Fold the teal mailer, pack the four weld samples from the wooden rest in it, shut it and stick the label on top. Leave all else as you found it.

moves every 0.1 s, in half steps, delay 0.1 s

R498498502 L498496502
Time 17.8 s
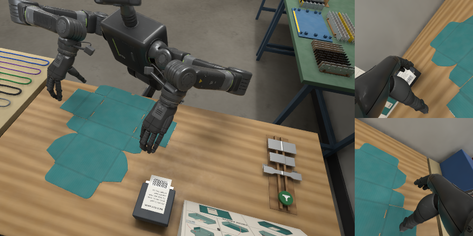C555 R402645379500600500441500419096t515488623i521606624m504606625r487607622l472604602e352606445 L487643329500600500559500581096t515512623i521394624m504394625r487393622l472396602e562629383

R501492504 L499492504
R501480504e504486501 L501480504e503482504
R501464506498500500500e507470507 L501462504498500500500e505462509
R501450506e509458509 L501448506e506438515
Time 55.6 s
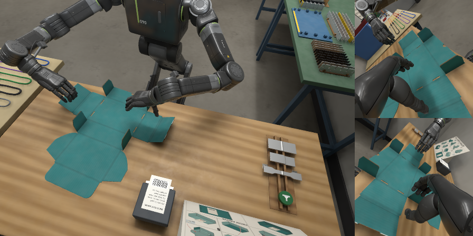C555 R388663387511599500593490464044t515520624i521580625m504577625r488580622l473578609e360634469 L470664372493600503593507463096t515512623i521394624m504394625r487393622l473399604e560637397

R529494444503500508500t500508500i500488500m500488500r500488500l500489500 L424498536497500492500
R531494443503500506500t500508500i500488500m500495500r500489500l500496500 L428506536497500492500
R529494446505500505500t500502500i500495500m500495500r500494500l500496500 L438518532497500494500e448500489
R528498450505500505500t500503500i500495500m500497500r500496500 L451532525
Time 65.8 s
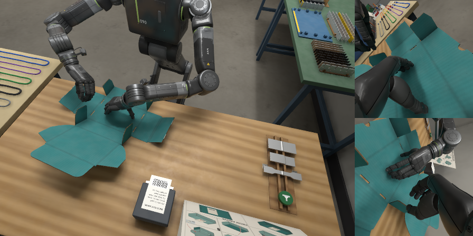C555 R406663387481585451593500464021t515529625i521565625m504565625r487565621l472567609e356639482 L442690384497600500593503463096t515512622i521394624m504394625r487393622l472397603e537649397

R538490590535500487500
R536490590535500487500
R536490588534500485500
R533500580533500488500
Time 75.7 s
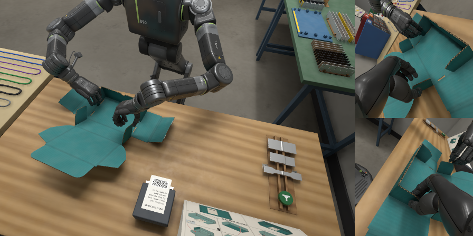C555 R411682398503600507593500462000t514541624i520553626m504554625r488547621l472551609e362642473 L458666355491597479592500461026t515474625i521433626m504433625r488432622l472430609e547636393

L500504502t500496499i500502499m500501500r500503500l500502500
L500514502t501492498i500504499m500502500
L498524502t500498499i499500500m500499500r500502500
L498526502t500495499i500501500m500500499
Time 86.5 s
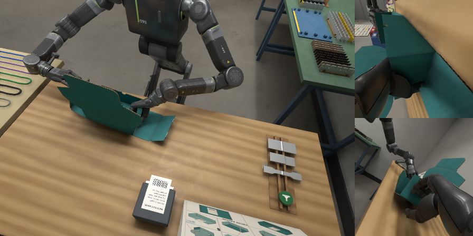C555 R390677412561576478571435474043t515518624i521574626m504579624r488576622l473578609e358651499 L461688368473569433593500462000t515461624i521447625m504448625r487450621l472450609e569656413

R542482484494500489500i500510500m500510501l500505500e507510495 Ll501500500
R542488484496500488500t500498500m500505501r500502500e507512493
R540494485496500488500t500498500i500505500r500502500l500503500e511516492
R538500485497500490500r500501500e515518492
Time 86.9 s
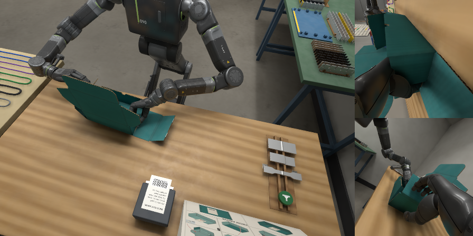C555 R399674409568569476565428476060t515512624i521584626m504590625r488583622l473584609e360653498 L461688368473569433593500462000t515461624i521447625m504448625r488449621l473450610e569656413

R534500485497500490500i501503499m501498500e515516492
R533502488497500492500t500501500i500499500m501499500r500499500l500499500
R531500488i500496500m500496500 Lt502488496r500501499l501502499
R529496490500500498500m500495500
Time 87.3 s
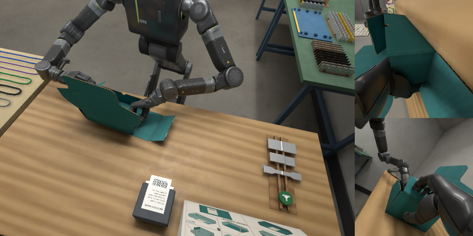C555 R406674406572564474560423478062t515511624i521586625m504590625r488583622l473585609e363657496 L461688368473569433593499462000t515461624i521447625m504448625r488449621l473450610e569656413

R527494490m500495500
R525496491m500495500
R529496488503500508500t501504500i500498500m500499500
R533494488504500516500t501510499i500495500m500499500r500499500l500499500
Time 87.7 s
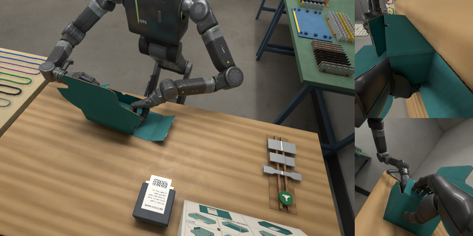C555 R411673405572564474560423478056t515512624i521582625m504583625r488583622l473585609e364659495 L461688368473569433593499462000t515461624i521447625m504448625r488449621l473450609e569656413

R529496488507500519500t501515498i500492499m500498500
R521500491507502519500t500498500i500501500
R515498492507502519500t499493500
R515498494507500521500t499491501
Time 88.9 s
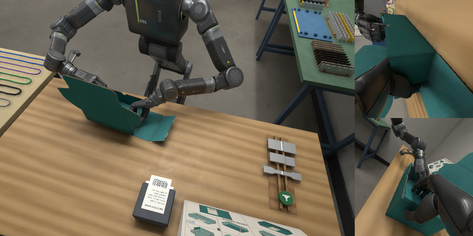C555 R417675402535593488587463468050t515515625i521580625m504581625r488578622l473579609e358647487 L461688368473569433593500462000t515461624i521447625m504448625r488449621l473450609e569656413

R502512498512500533500i500495500m500495500r500496500l499496500
R502512498512500533500t500505499r500495500l499495500 Lt503488496r501500500
R500516500509500525500t500505499i500495499m500495499r500495500l500495500
R494522503506500517500m500496500r500496500l500496500
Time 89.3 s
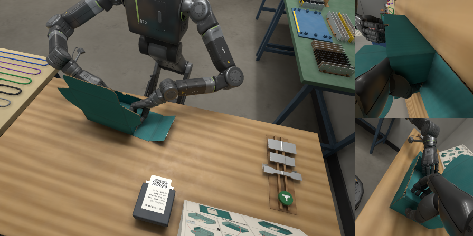C555 R417678402513599496593487466040t515521624i521576625m504576625r488573622l472575609e358642481 L461688368473569433593500462000t515461624i521447625m504448625r488449621l473450609e569656413

R492524503t500504500i500496500m500496500r500497500l500497500
R492522501
R494522503498500498500t500503500i500497500m500497500l500498500
R494522503t500503500i500496500m500497500r500498500l500497500
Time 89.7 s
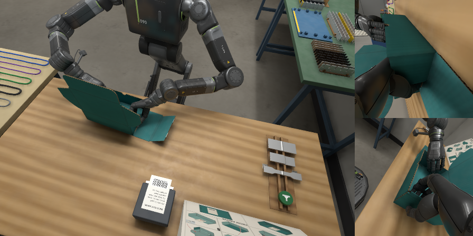C555 R415683403508600498594492466032t515525624i521572625m504572625r488570622l472572609e359642480 L461688368473569433593500462000t516461624i521447625m504448625r488449621l473450609e569656413

Rt500503500m500497500l500497500
Rt500504499i500495499m500496499l500497500
Rt500505499i500494499m500496499r500498499l500497500 Lr499499500l502502499
R500500500500500500500t500506499i500494499m500495499r500498499 L500500500
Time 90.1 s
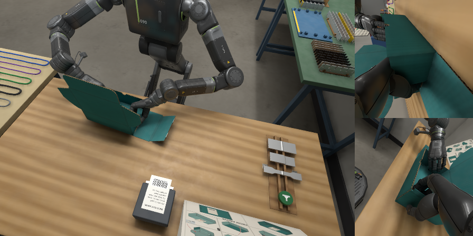C555 R415685403509600496593491466027t516528623i521570625m504571625r488570622l472568609e359643481 L461688368473569433593500462000t516461624i521447625m504448625r488449621l473450609e569656413

Rt500506499i500494499
Rt501508499i500493499l500499500
R498498500t501510498i500493499m500495500l500499500 L500500500l500501499
Rt501511497i499492498m500495499l500499500
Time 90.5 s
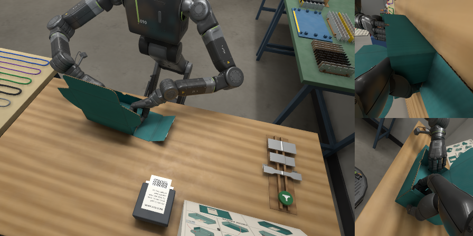C555 R415685403509600496593491466025t516529624i521569625m504569625r488569621l472566609e359643481 L461688368473569433593499462000t516461624i521447625m504448625r488448621l474450609e569656413

Rm500494499l500498500
Rt500506499i500494499m500495499
R498500502t500503499i500496499m500496499 L500504500
R494502503t500501500i500497500 L500510498500500502500
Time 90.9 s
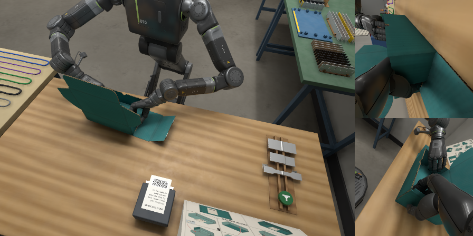C555 R415685403509600496593491466024t515530624i521568625m504568626r488568621l473564609e359643481 L461688368473569433593499463000t516460624i521447625m504447625r487448621l474450609e569656413

Rt500501500i500498500m500497499r500501500 L501512496
R494502503t500499500
R494502503m501497499
Rt500498500
Rr500501500
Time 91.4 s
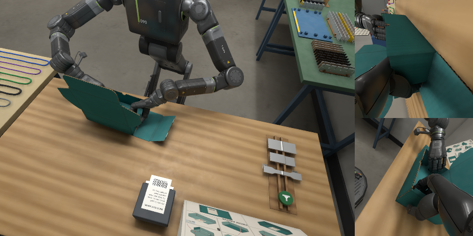C555 R415685403509600496593490466026t515528624i521569626m504569626r488569621l472565609e359643481 L461688368473569433593500463000t516460624i521447625m504447625r487448621l473450609e569656413

R494502503504500499500t500500501i500498500m500499500r500498500
R494504501516500496500t500502500i500496499m500498499r500493500
R494504497527500492500t501511497i500491498m500495498
R493504495535500491500t502520493i500486496m500492497r500497499
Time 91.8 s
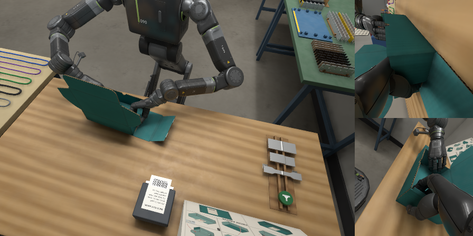C555 R415685403511599502593490465026t515529624i521569626m504570626r487568622l472565609e359643480 L461688368473569433593500463000t516460624i521447625m504447625r487448621l473450609e569656413

R491504495537500491500t502519494r500496499l500498500
R491502495535500489500i499488497m500494499
R493500495535500489500t501514496i499490497l500497499
R495500493535500489500t501511496m500495499l500496499
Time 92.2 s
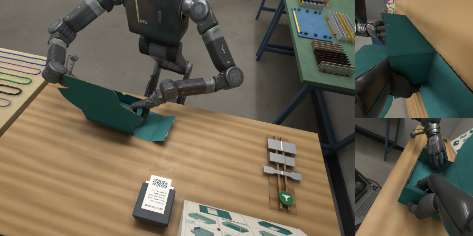C555 R414685403518595526593492464014t516536622i521564625m504565625r487566621l472565609e363643472 L461688368473569433593500463000t516460624i521447625m504447625r487448621l473450609e569656413

R495500493533500490500t500508498i500492498l500497500
R497500496521502493500t500504499i500495499m500497500r501499500l500499500
Rt500502499i500499500m500499500
R496506501506502499500t502511497i500496499m500499500r500498500l500498500
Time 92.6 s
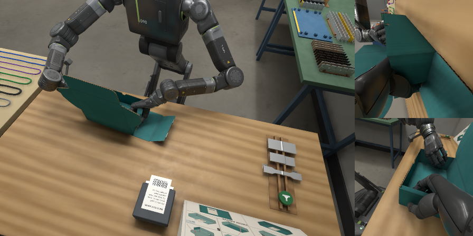C555 R414684403523588541593493463013t514534623i521561624m504563625r488564621l473563609e368643464 L461688368473569433593500463000t516460624i521447625m504447625r487448621l473450609e569656413

Rt503520492i500491497m501496498r500497499
R496510501t504522491i499489497m501495498
R496514499506502501500t503522491i499488496m501493498r500496499l500496499
R498516498508500503500r500497499
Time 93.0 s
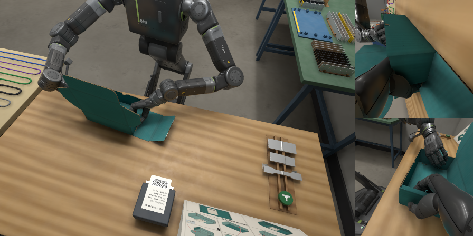C555 R414685403522589541593494464010t515536622i521560624m504562624r488563621l472562609e368643464 L461688368473569433593500463000t516460624i521447625m504447625r487448621l473450609e569656413

R498520498r500498500
R500524498508502501500t503521492r500498500l501498500
R500526498508502501500t502522491i500489496m500495498r500499500l501500500
R500528500510500501500r500499500
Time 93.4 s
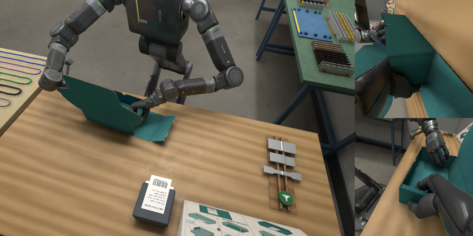C555 R413685403518589541594497465006t517538622i521558624m505559624r488560621l473559609e368642463 L461688368473569433593500463000t516460624i521447625m504447625r487448621l473450609e569656413

R502530500512500500500r500499500l500499500
R502534500512502502500t501520491l499500500
R502538500512502502500r500499500
R502538502r500499500
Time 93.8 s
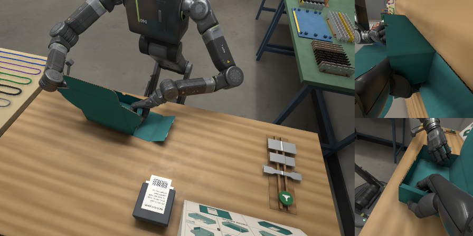C555 R413686402514590542594500467004t518538622i521557624m505558623r488559621l472559609e369642462 L461688368473569433593500463000t516460624i521447625m504447625r487448621l473450609e569656413

Rr500499500l501500500
Rr500499500 Lt502489496i499506498l501501500
Rr500499500
Rr500499500
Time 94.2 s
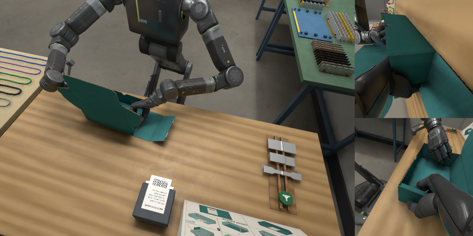C555 R413686402513590541594501467004t519538622i521557623m505557623r488558621l472559609e369641461 L461688368473569433593500463000t516460624i521446625m504447625r487448621l473449609e569656413

R503534504r500499500
hold
Rr500499500
hold
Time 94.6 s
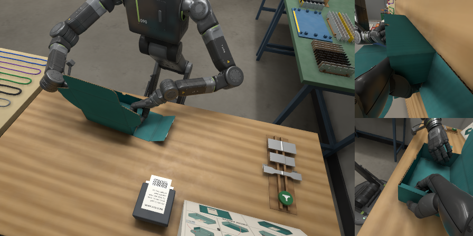C555 R413687402513590541595502467004t519538622i521556623m505557623r488557621l472559609e369641461 L461688368473569433593500463000t515460624i521446625m504447625r487448621l474449609e569656413

Rr500498500
hold
hold
R501532504r500498499
R501534504
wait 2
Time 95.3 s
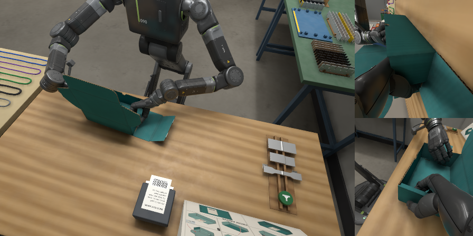C555 R413687402513590541595501468004t519537622i521556623m505557623r487557621l472559609e370642461 L461688368473569433593500463000t515460624i521446625m504447625r487448621l474449609e569656413

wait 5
L499502496500500500500
hold
hold
hold
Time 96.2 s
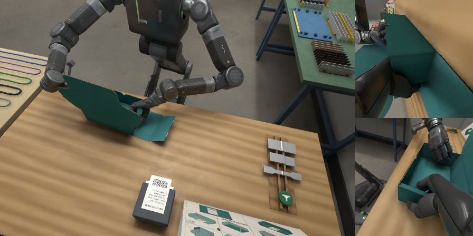C555 R413687402513590541595501468004t519537622i521556623m505557623r487556621l472559609e370642461 L461688368473569433593500463000t516460624i521446626m504447625r487448621l474449609e568656413

L499502496500500500500
hold
Lt502490497l499501499
L497502496
L497502496500500500500
hold
L499502496
hold
Lt502491497i500506498
R503530504512502498500 Lt501496498i500503499m500501499
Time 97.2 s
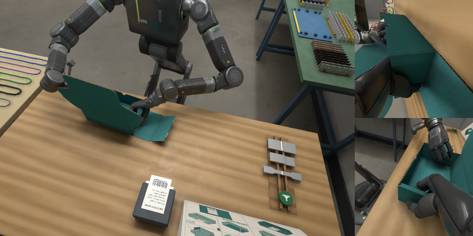C555 R413687402513590541595501468004t519537622i521556623m505557623r487556621l472559609e369642461 L461688368474570433593499463000t516460624i521446625m504447625r487448621l473450608e568656413

R503526506509500505500 Lt500501500i500499500m500499500l500499500
R505522505505500509500 Lr500499500
R505516505503498510500 Lt500501500i500498500m500498500r500498500l499498500
R507510505502498512500 Lt500502500i500498500m500497500r500497500l500497500
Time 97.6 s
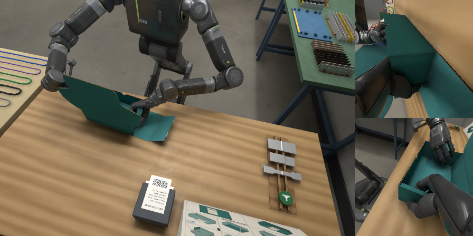C555 R413687402508591541595506468004t519538622i521557623m505557623r487557621l472559609e369641461 L461688367474570433593499463001t516462624i521445626m504446625r487447621l473449608e568656413

R507506505498496512500 L500500498t500501500i500499500m500499500r500499500l500499500
R505504505497496508500 L503488504498500502500t500507500i500493500m500493500r500492500l500494500
R504506503499498504500 L505468509t500513500i500489500m500489500r500491500l499485501
L506448515500500502500m500489500r500491500
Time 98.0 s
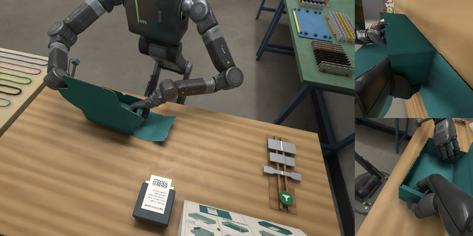C555 R413687402501592540595512471004t519538622i521557623m505558623r487557621l473559609e369640461 L461687367474569433593499463006t515464624i521443626m504444625r487444621l473446608e569656413

L508434517504502501500t500501500i500499500m500499500r500498501l500494500
L514428514516502500500t500498500i500501500m500500501r500498501l501498500
L518428512528504498500m500501500
L521436509536506497500
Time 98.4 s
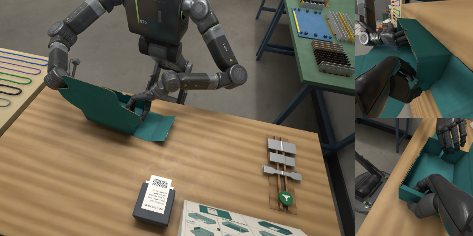C555 R413687402500592540595513471004t519538622i521557623m505558623r487557621l473559609e369640461 L463675370473572436593502462021t515472624i521436626m504436625r487437622l472434609e571650411

L525446507538506497500i500502500m500502500r500502500l500501500
L537458503540506499500t500496500i500506500m500505500r500506500l500505500
L548468500540506501500
L564478496539504503500i500505500m500505500r500504500l500505500
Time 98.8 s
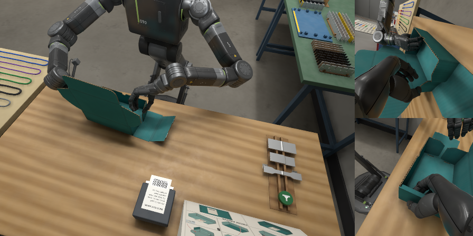C555 R413687402500592540595513471004t519538622i521557623m505558623r487557621l473559609e369640461 L469665372472586458591510460018t515471624i521438626m504437625r487438622l473434609e573642407

L580488491539504505500t499497501l500503500
L593498488539504507500t499497501
L601504485537506507500t500498500
L605510484537506507500t500498500
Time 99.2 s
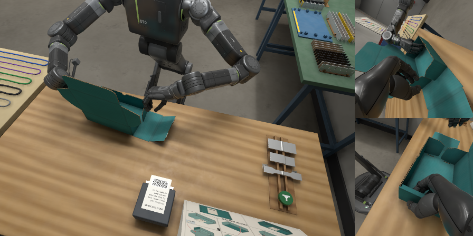C555 R413687402500592540595513471004t519538622i521557623m505558623r487557621l473559609e369640461 L484662371468593484589524462009t515467625i521443626m504442625r487441622l473439609e581638411

L603516482538504509500t500498500
Rt501521491 L593528484534504510500
L581544485526504511500
L561556486517502510500
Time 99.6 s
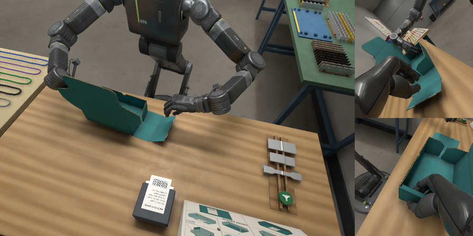C555 R414687402500592540595513471004t519538622i521557623m505558623r487557621l473559609e369640461 L504665369461592508586540467007t515464625i521443626m504442625r487441622l473440609e586637415

L543564488510500511500
L523548493505500507500
hold
L500502502
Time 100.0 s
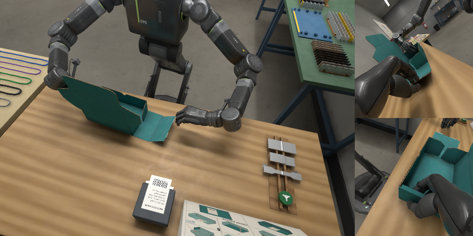C555 R414687402500592540595513471005t519538622i521557623m505558623r487557621l473559609e369640461 L514677366454587517582549470006t515464625i521443626m504442625r487441622l473440609e586642417

hold
hold
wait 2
L496500503
hold
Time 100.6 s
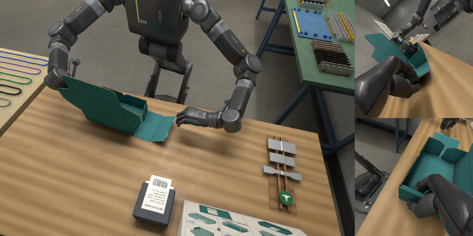C555 R414687402500592540595513471005t519538622i521557623m505558623r487557621l473559609e369640461 L514677366454587517582549470006t515464625i521443626m504442625r487441622l473440609e585642417

hold
hold
L496524501e494506497
L492548501500502502500t500501500i500499500m500499500l500499500e485516496
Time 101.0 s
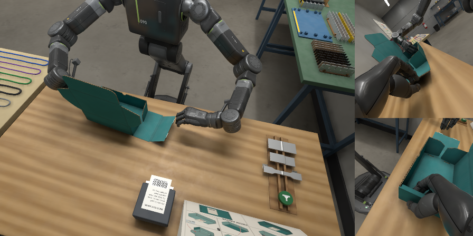C555 R414687402500592540595513471005t519538622i521557623m505558623r487557621l473559609e369640461 L514678366454587517582549470006t515464625i521443626m504442625r487441622l473440609e585642417

L484554504
L479540507500500502500t500502500i500498500r500499500
L469520512t500504500i500496500m500496500r500496500l500496500
L466500515500500502500t500502500i500498500m500498500r500498500l500499500
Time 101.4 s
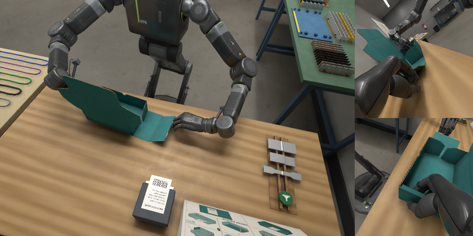C555 R414687402500592540595513471005t519538622i521557623m505558623r487557621l473559609e369640461 L511688367453587518581550470008t515465625i521441626m504442625r487441622l473439609e582646416

L462486517503500506500t500506500i500494500m499492501r500494500l499494500
L464478515503500510500t500501500i500499500m499496501r500499500l499499500
L462478515503500510500t500506500i500494500m499491500r500494500l500494500
L460480517504500512500t500510500i500490500m500487499r500490500l500490500
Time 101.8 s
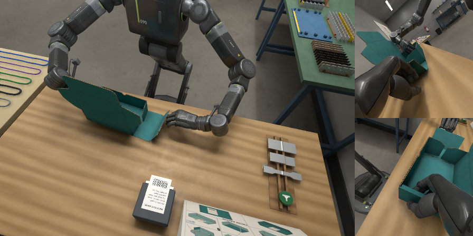C555 R414687402500592540595513471005t519538622i521557623m505558623r487557621l473559609e369640461 L503685370449584519579554471018t515469625i521437626m504436626r487437622l472434609e581648417

L460480517504500512500t500511500i500489500m500485499l500489500
L464476515504500512500t500500499i500501500m500496500r500500499l500501500
L464472515506500511500t500501500i500499500m501495500r500499500l500499500
L464470515506500513500t500502500i500498500m501495500r500498500l500498500
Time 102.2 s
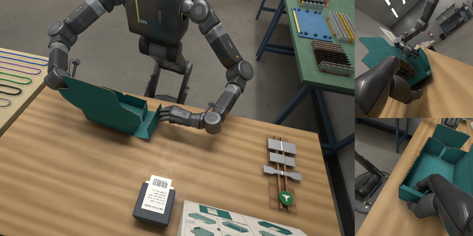C555 R414687402500592540595513471005t519538622i521557623m505558623r487557621l473559609e369640461 L495681373442579521574561473034t515477625i521430626m504426625r487429622l472427610e579651417

L462472515504500514500t500510500i500490500m501487500r500490500l500490500e492508499
L462478517504500514500t500511500i500489500m500485500r500489500l501492500e492508499
L458482518504500512500i500489500m500486500l500493500
L456488518506500511500t500501500i500495500m500495500r500499500l500499500
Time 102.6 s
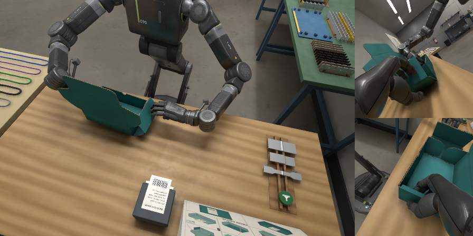C555 R414687402500592540595513471005t519538622i521557623m505558623r487557621l473559609e369640461 L488675375435572524568569475053t515486625i521422626m505414624r487420622l473419610e577652417

L458494518503500510500t500503499i500493499m500499500r500498500l499496500
L464500515503500510500t500502500m500505501r500498500
L468500514503500510500m500506501
L470500514503500508500t501500500i500502500m500502500r500500499l500501500
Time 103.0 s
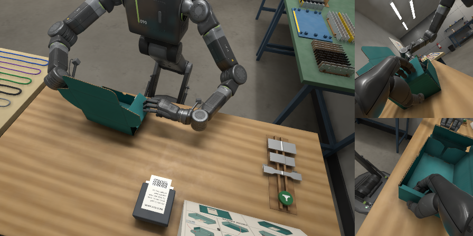C555 R414687402500592540595513471004t519538622i521557623m505558623r487557621l473559609e369640461 L480674379430566526562575477061t515489624i521414625m505412625r487417622l472414610e574656417

L469500512i500504501m499505500r500501500
L473498512500500502500t500498500i500503501m500501500
L475494511t500493499i500504500m500502500
L475494511t500488499i500506500m500503500
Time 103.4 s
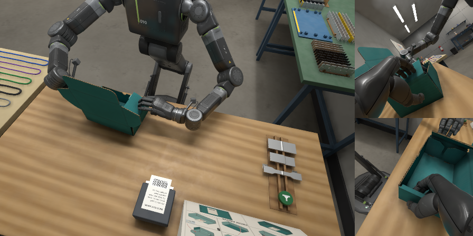C555 R414687402500592540595513471004t519538622i521557623m505558623r487557621l473559609e369640461 L474674381428564527560577478057t515488624i521417626m504415625r487417622l472416610e570659418

L471494512497500492500t501486499i500508500m500504500
L467494512494498485500t500505500i500501500m500502500r500501500l500501500e500484484
L473496512491500481500t500509501i500497500m500502500
L481498509491500481500
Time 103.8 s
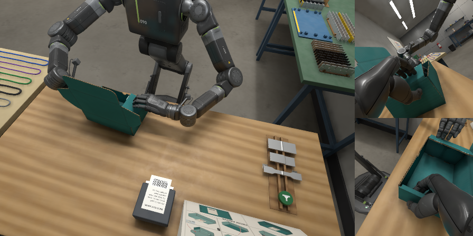C555 R414687402500592540595513471004t519538622i521557623m505558623r487557621l473559609e369640461 L468673383432569525565573476045t515480624i521422625m504418625r487418622l472416610e569659416

L485498506493500481500i500498500
L485498508493498479500m500501501
L489500508491500479500
L491502505491500479500
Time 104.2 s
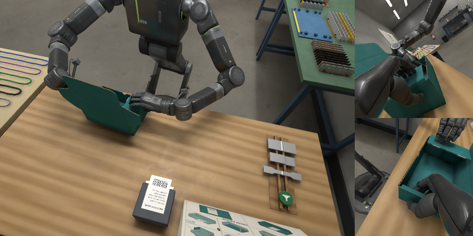C555 R414687402500592540595513471005t519538622i521557623m505558623r487557621l473559609e369640461 L466673384442579521574561473054t515488624i521419625m504419625r487418622l472417610e569655412

L493504505491500479500t500499500i500501500
L493506505493500477500r500502500l500501500
L493508505490500473500r500501500
L494508503488500469500i500503500r500503500
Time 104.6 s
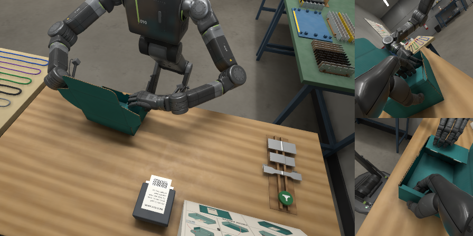C555 R414687402500592540595513471004t519538622i521557623m505558623r487557621l473559609e369640461 L465675384456588517583547470054t515488624i521419625m504419625r487419622l472417610e569650409

L496510503488500467500t500497500i500501500m500501500r500505500l500505500
L498510502488500467500t500492500i500503500m500502500
L498512502488500467500t500493499i500503500m500502499e480470472
L498512502488500469500t500493499i500504500m500504499r500503500l500503500
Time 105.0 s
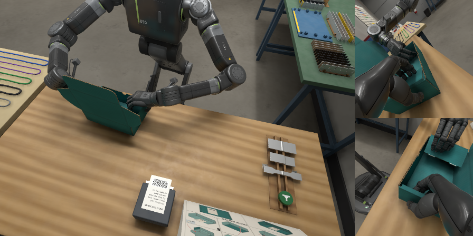C555 R414687402500592540595513471004t519538622i521557623m505558623r487557621l473559609e369640461 L465677384477597509591525466048t515484625i521421625m504420625r487424622l472422610e566645404

L502516500491500475500t500495500i500505500m500504500r500504500l500504500
L506520499494500485500t500496500
L508522499497500492500t500496500i500504500m500503500r500503500l500503500
L508522501t500495499i500504500m500504500r500503500l500503500
